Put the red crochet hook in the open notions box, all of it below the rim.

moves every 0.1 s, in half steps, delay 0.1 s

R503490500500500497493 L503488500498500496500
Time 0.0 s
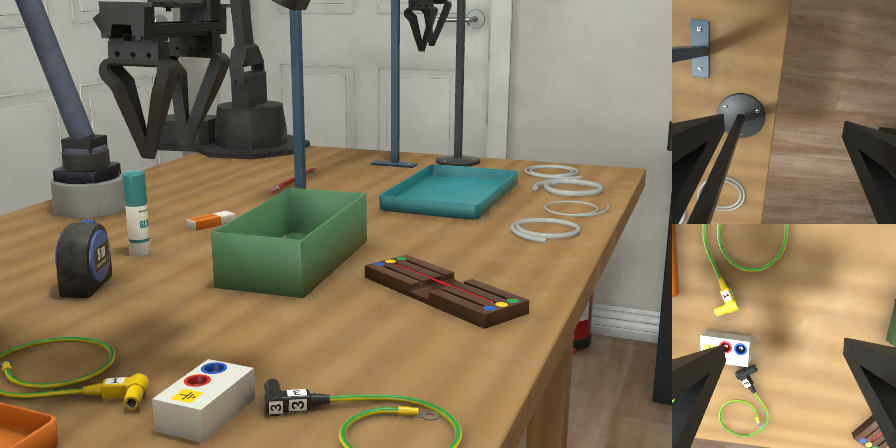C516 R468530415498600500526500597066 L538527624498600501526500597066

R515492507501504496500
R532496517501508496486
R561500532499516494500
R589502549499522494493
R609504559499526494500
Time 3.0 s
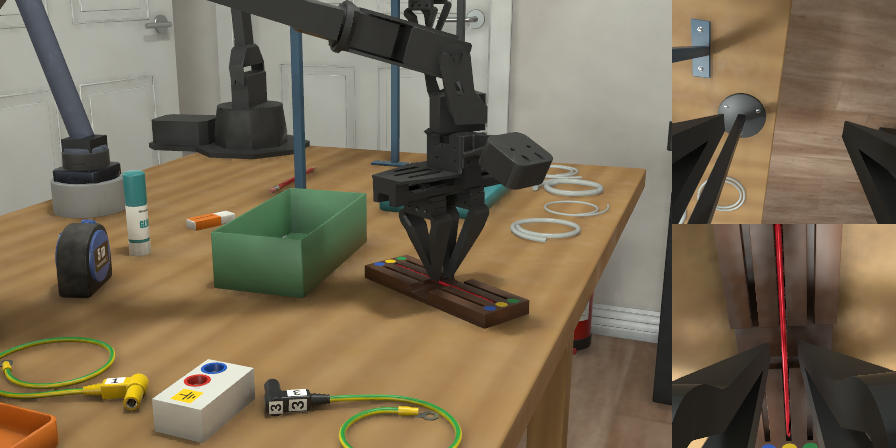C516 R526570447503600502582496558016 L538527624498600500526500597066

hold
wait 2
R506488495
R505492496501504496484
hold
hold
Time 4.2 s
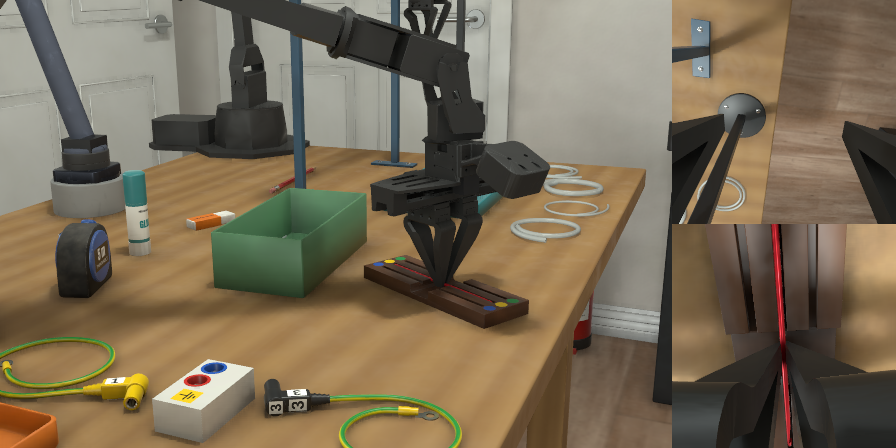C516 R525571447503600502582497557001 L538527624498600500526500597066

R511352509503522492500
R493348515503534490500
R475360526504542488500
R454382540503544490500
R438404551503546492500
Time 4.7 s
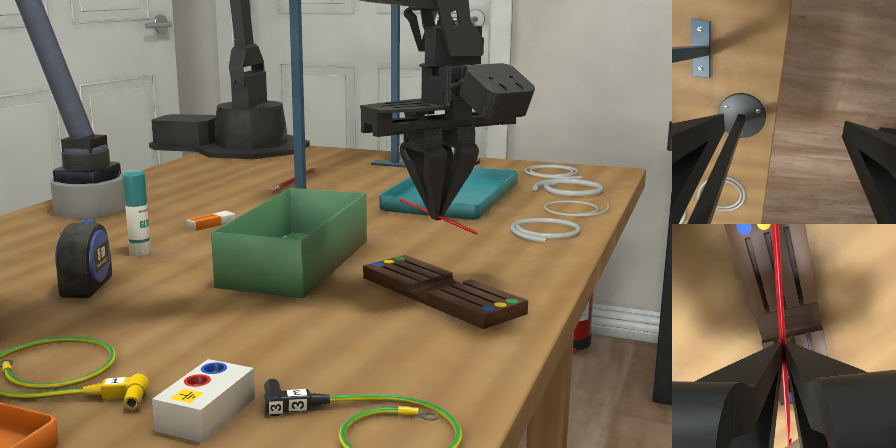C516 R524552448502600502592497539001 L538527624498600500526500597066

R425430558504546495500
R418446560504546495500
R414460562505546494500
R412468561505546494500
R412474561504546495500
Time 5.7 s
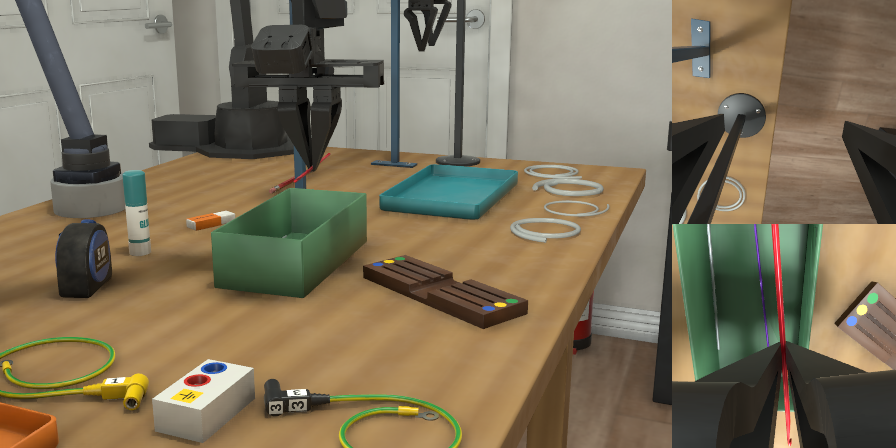C516 R492547471502600501596499472001 L538527624498600500526500597066

R475498519
hold
R498482503503504492500
R500478503
hold
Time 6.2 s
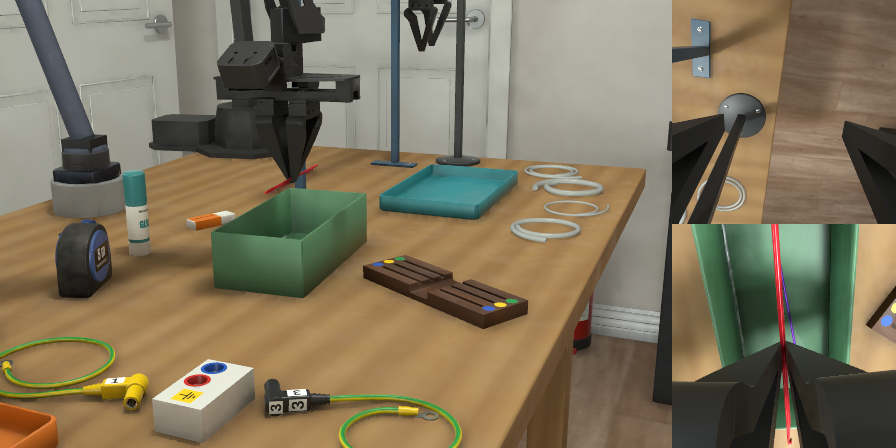C516 R487550473502600501593499463001 L538527624498600500526500597066

R499482504
R494516505
R488556506505498494500
R487590507
R488606506
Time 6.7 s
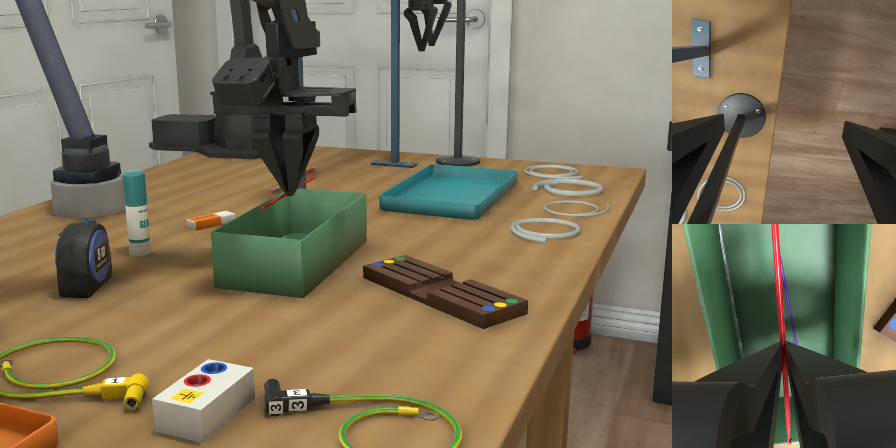C516 R486556473504600502593497462001 L538527624498600500526500597066

R491594505
R494564505
R498534506
hold
hold
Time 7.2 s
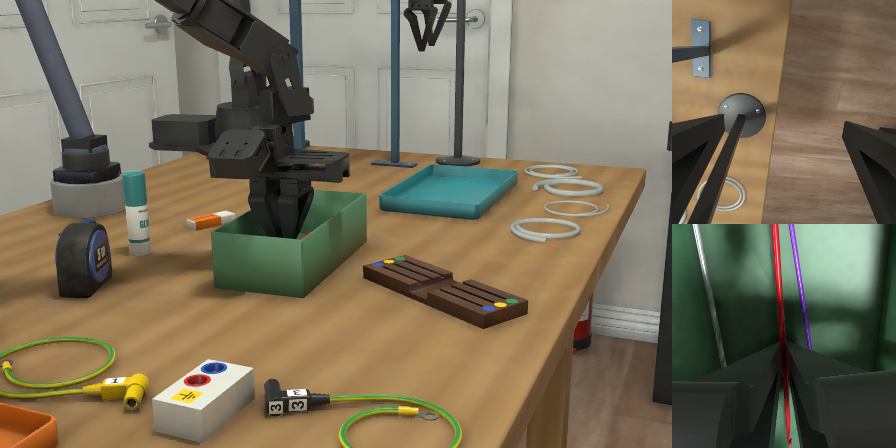C516 R485571473504600503593497463001 L538527624498600500526500597066

hold
R499494504501500498512
hold
hold
hold
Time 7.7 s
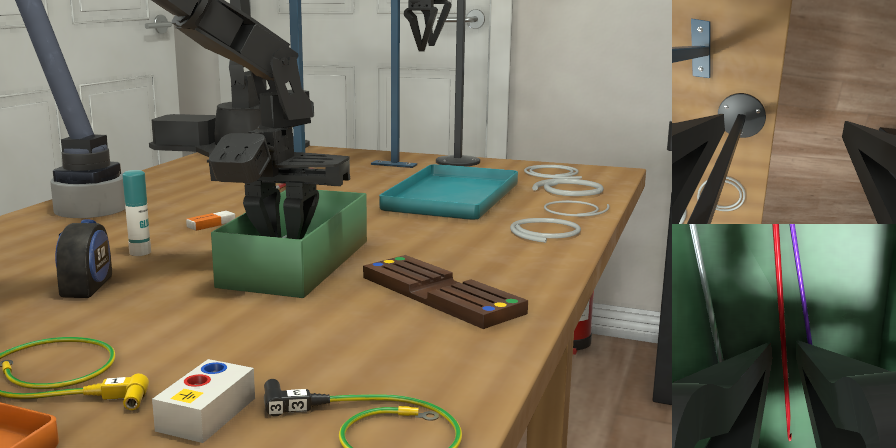C516 R485572473504600503593497463013 L538527624498600500526500597066

R501488506
R507462508
R511428511
R515392514
R516364515505500494526
R511354511
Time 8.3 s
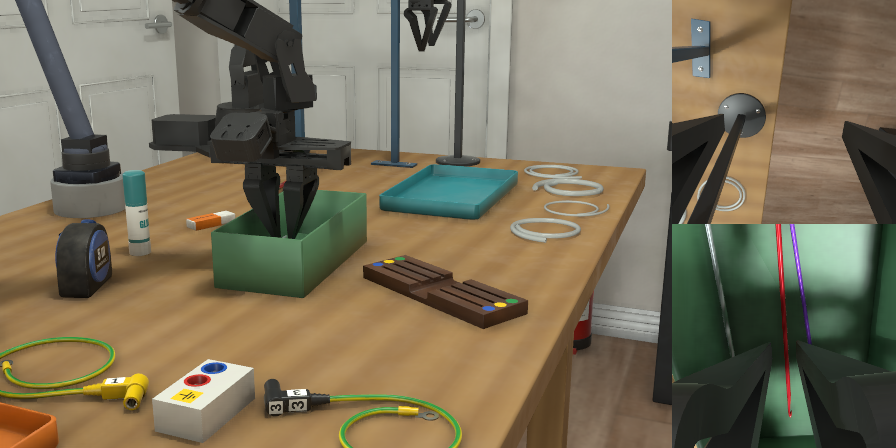C516 R485563473501600501593499463018 L538527624498600500526500597066

R507352511506500492540
R507350508506498492539
R507354508
R505368506
R504388505
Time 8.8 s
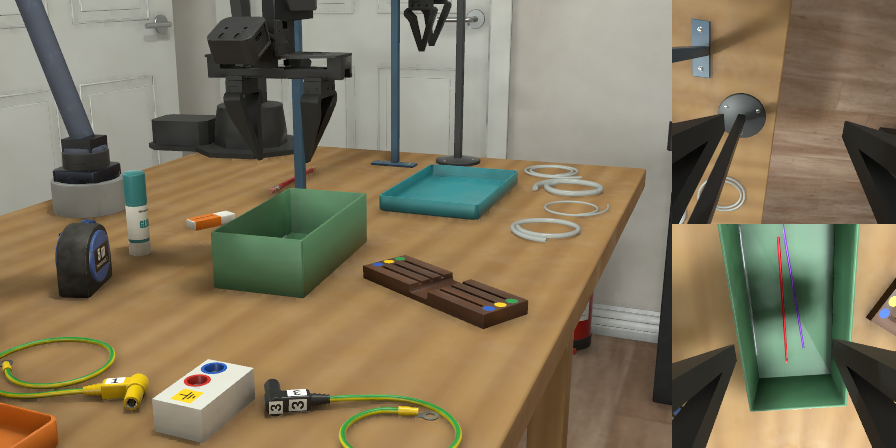C516 R485541474501600502593500463063 L538527624498600500526500597066

R504416505
hold
hold
hold
hold
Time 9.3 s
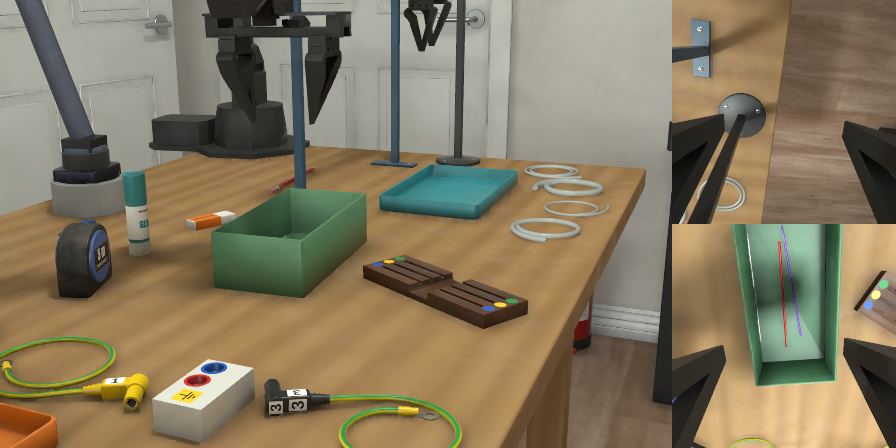C516 R485534474501600501593500463066 L538527624498600500526500597066

hold
hold
hold
hold
hold
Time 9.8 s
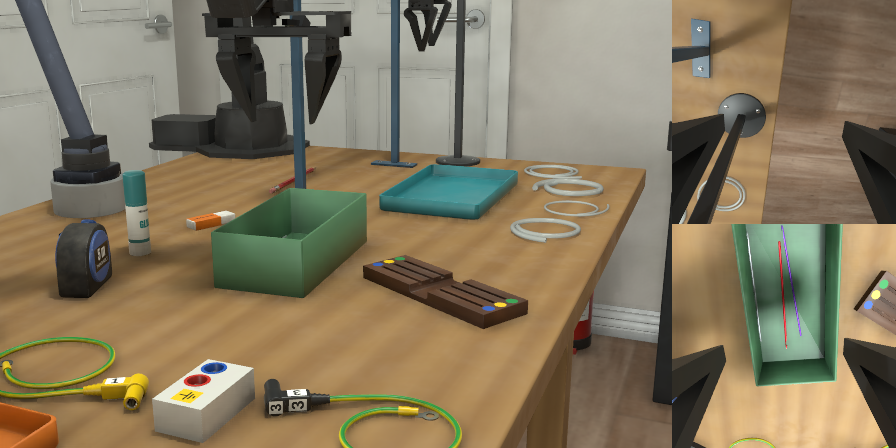C516 R485534474501600501593500463066 L538527624498600500526500597066

hold
hold
hold
hold
hold
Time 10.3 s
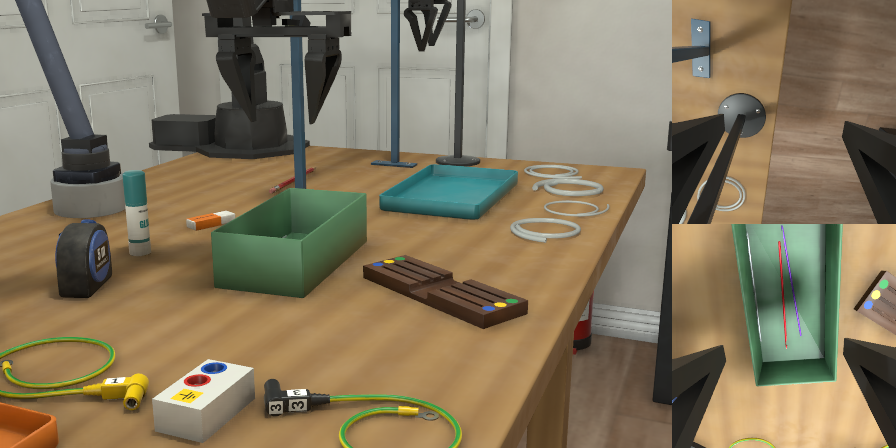C516 R485534474501600501593500463066 L538527624498600500526500597066

done
